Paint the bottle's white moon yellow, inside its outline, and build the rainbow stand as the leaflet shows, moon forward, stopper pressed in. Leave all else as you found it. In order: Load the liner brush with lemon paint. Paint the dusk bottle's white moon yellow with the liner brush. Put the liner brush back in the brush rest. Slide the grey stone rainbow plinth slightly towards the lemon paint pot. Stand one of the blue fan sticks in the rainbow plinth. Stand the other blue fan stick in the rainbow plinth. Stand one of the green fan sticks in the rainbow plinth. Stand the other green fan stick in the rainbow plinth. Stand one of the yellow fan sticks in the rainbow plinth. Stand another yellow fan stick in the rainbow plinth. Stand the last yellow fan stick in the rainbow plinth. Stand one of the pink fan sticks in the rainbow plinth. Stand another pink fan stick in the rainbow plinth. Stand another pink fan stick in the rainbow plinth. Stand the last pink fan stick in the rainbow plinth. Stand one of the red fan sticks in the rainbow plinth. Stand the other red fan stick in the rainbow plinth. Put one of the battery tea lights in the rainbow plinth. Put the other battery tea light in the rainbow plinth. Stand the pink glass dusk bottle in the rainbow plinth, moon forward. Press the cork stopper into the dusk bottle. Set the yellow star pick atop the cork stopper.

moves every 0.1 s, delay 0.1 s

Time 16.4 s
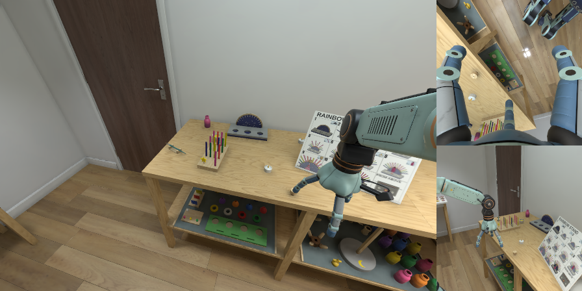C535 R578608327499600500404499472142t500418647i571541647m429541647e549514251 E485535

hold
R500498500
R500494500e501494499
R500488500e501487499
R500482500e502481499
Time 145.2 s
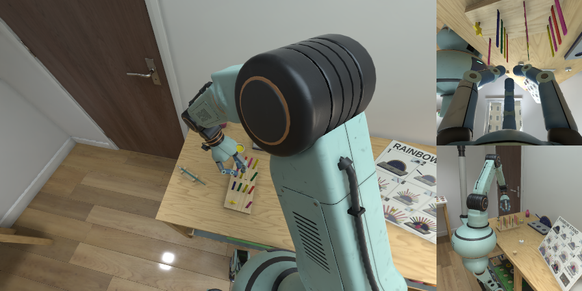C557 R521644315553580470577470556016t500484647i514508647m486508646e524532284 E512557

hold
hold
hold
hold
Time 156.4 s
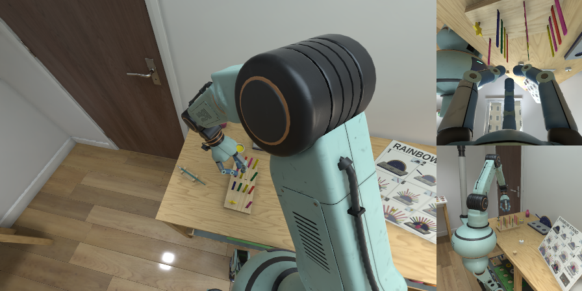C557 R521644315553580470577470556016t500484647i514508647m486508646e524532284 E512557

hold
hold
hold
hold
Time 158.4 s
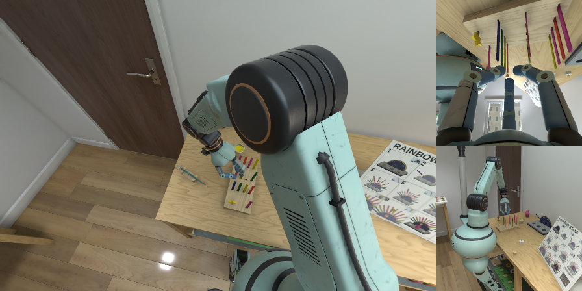C557 R520652314553580472575470559016t500484647i514508647m486508646e521535286 E512557

R497508488500486500500
R498510490500488501500
R499512493500492500500
R499513496500496500500
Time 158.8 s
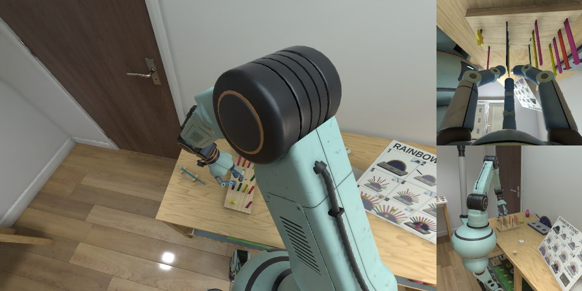C557 R520655310557580482564470571016t500484647i514508647m486508646e517534283 E512557

R499512499
R499507500
hold
hold
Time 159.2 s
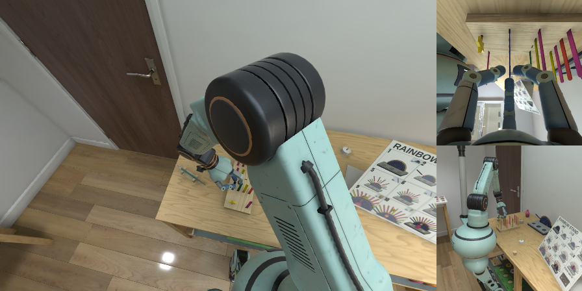C557 R519660309558580485560470574016t500484647i514508647m486508646e515537284 E512557

Rt500506500i496498500m503498501
hold
Rt500506500i496498500m504498500
Rt500506500i495497500m505497500
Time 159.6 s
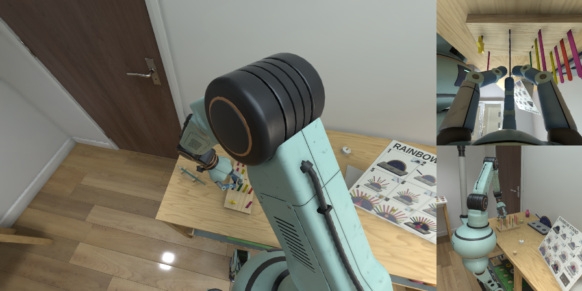C557 R519660309558580485560470574012t500487647i513507647m487507647e515537284 E512557

Rt500506500m505497500
Ri495497500m505497500
Rt500503499i498498499m502498499
Rt500504497i496497497m504497497
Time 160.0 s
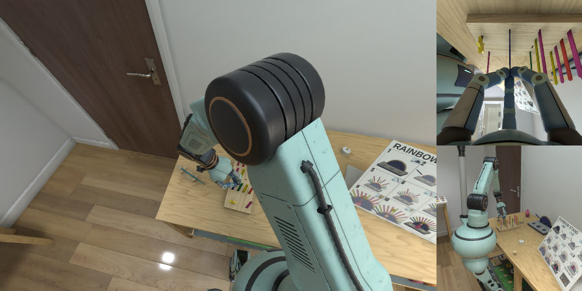C557 R519660309558580485560470574002t500493648i509506648m492505648e515537284 E512557

hold
hold
Rm503498498
hold
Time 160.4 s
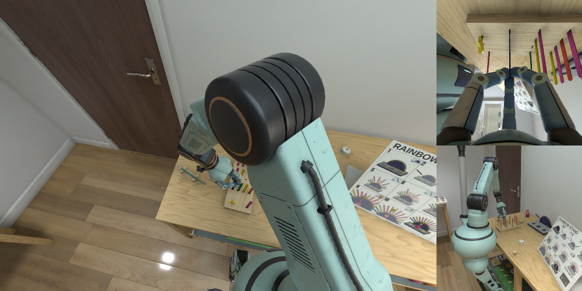C557 R519660309558580485560470574001t500493647i508505647m492505647e515537284 E512557

hold
hold
R501491500
R501483500
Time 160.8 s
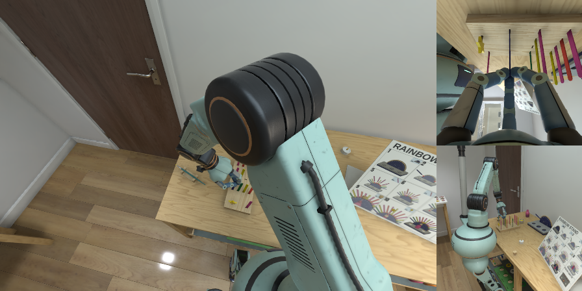C557 R519660309558580485560470574001t500493647i508505647m492505647e515537284 E512557

R501481500
R501484500
R501490500
hold
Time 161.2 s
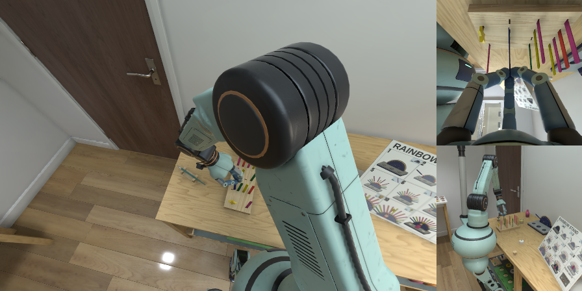C557 R520653309558580485560470574001t500493647i508505647m492505647e518532281 E512557

hold
hold
hold
hold
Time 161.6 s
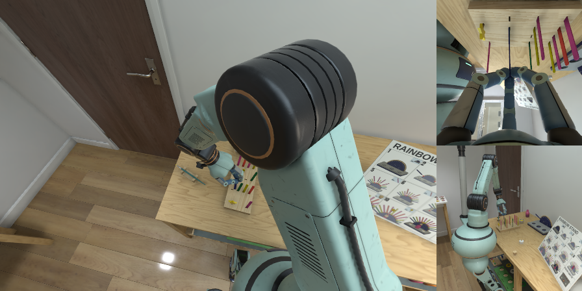C557 R520652309558580485560470574001t500493647i508505647m492505647e518532280 E512557

hold
hold
hold
hold
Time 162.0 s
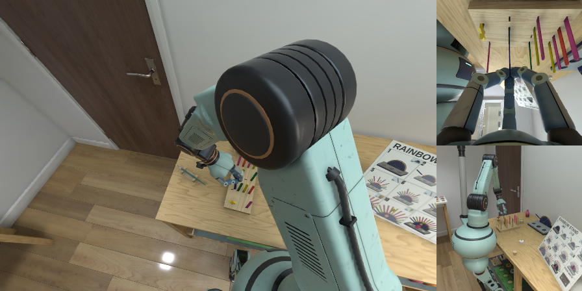C557 R520652309558580485560470574001t500493647i508505647m492505647e518532281 E512557

hold
hold
hold
hold
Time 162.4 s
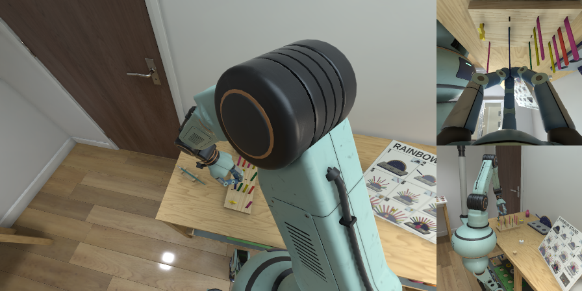C557 R520652309558580485560470574001t500493647i508505647m492505647e518532281 E512557

hold
hold
hold
hold
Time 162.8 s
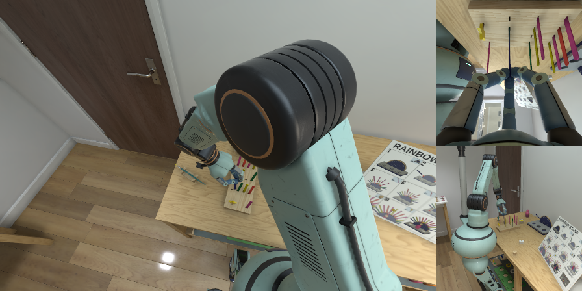C557 R520652309558580485560470574001t500493647i508505647m492505647e518532281 E512557

hold
hold
hold
hold
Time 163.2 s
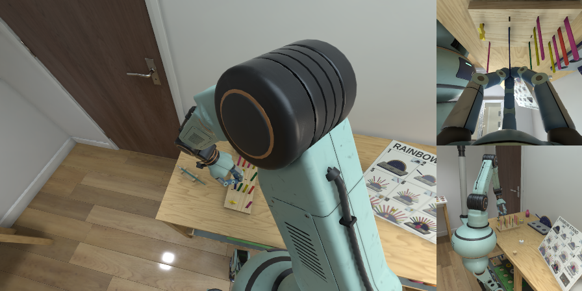C557 R520652309558580485560470574001t500493647i508505647m492505647e518532281 E512557

hold
R503487503501500502500
R508473507502499504500t500503499i497496498
R515458512502500507500
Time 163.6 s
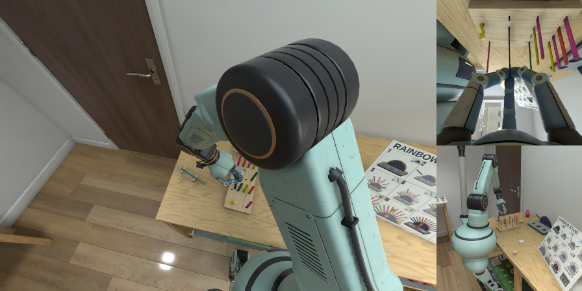C557 R520650309557581485561471574001t500493647i508505647m492505647e520530279 E512557

R520450515502500509500
R527446519503500511500
R533449522504499512500
R540457525504500513500
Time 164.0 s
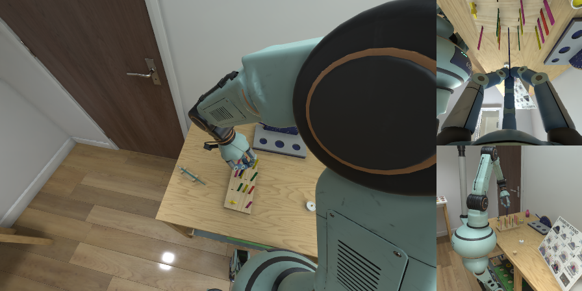C557 R528630316546588489564476573001t500493647i508505647m492505647e535517269 E512557

R547466527505500515500
R552480528505499516500
R556492528505499515500
R558505528505499515500
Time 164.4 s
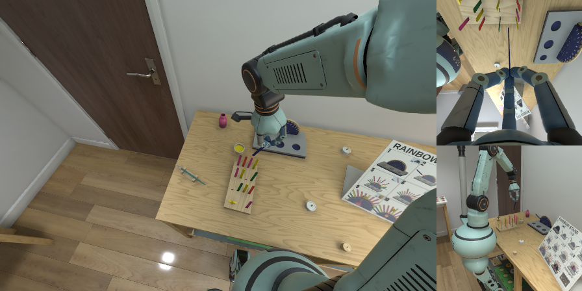C557 R546616328524597495568487572001t500493647i508505647m492505647e551510259 E512557

R556515527505499514500
R555523525504499513500
R553528524504499512500
R551532523505500512500
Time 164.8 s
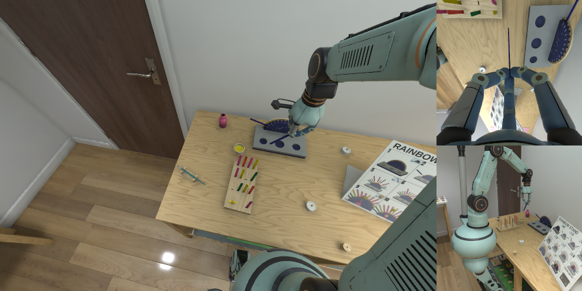C557 R571621340502600501569498572001t500493647i508505647m492505647e561513265 E512557

R552535523505500512500
R550536523504499511500
R550538523504499512500
R549539523504500512500
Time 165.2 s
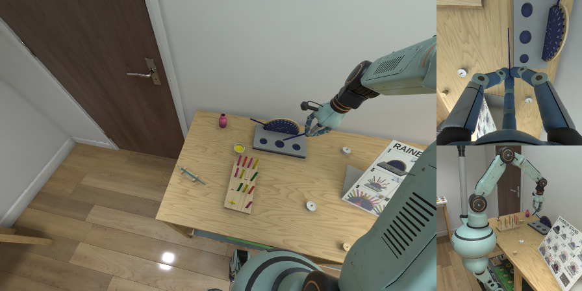C557 R592635350484598507569506573001t500493647i508505647m492505647e576523279 E512557

R549539523504500512500
R547538523504499511500
R547536524504500511500
R546534525504500512500
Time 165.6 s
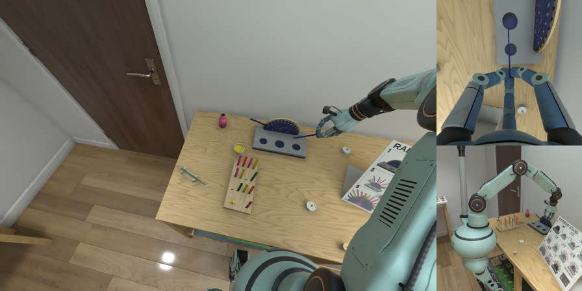C557 R611649359468594512567513573001t500493647i508505647m492505647e595544291 E512557

R544531525505500512500
R535524520504500510500
R522515513503500507500
R509508507
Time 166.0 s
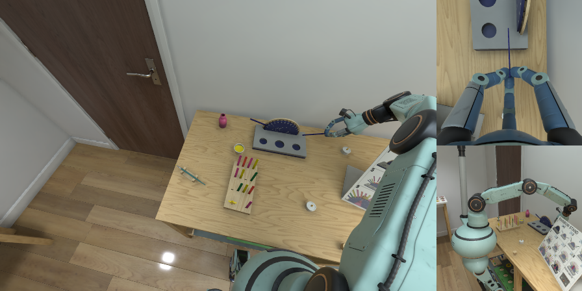C557 R630662370453586517564520574001t500493647i508505647m492505647e611574297 E512557

hold
hold
hold
hold
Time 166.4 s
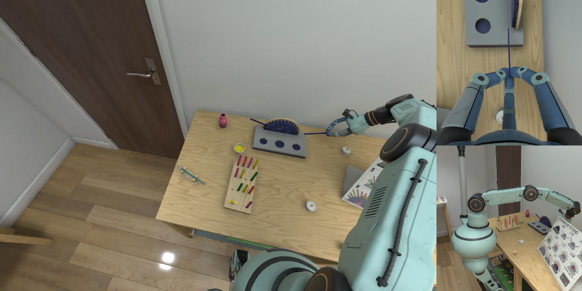C557 R634664372449584518563522575001t500493647i508505647m492505647e614582298 E512557

hold
hold
hold
hold
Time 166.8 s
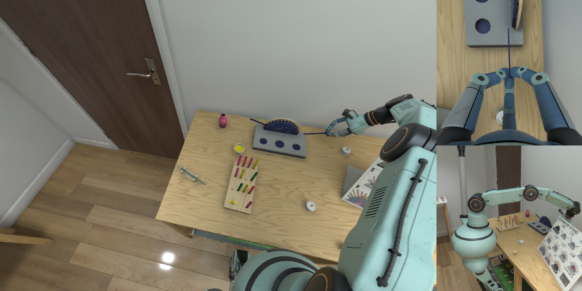C557 R634664373449584518563522575001t500493647i508505647m492505647e614582298 E512557

hold
hold
hold
R496503506501502503500
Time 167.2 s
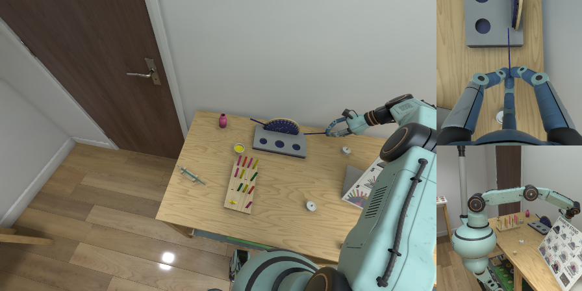C557 R634664373449584518563522575001t500493647i508505647m492505647e614582298 E512557

R492505510502503505500
R492505510502503504500
R493503508
R495502505
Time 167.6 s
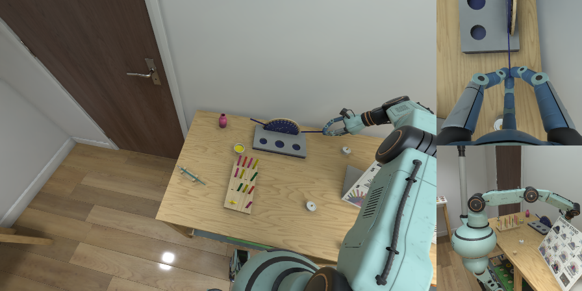C557 R631666376446581522564523573001t500493647i508505647m492505647e614585298 E512557

R498501504
R500501503
R499501503
R498501502
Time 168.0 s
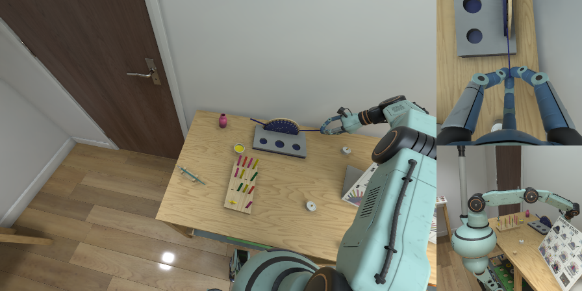C557 R630666378446581522564523573001t500493647i509505647m492505647e613587299 E512557

R497501501
R497501501
R496501502
R494502503
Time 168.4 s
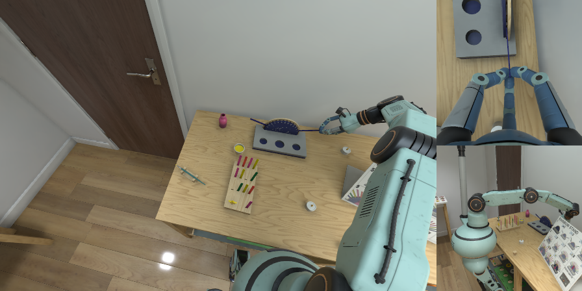C557 R629667378446581522564523573001t500493647i509505647m492505647e612587300 E512557

R492503504
R491504504
R491504503
R494502502
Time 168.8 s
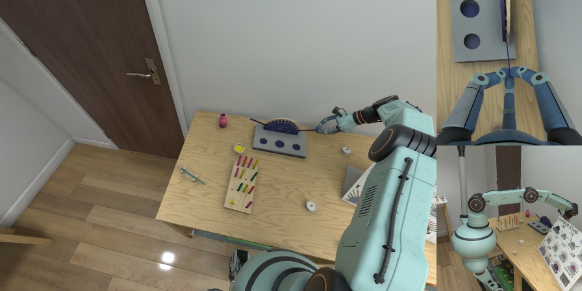C557 R625668380446581522564523573001t500493647i509505647m492505647e611586301 E512557

hold
hold
hold
hold
